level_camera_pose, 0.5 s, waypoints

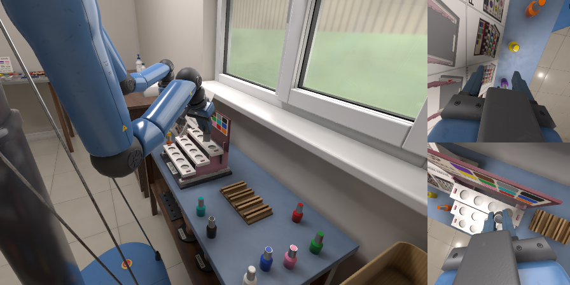R -15 335 763, 25 87 43, 87 0 -49, 17. L -220 402 1129, 7 99 -12, -88 0 -47, 64. Base. Camera 535, 2 46 89, 100 -3 0
R496584441525587543587500451017 L445601532507599488412500453064 B500500500

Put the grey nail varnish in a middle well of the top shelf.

R496586451527587542585500447000
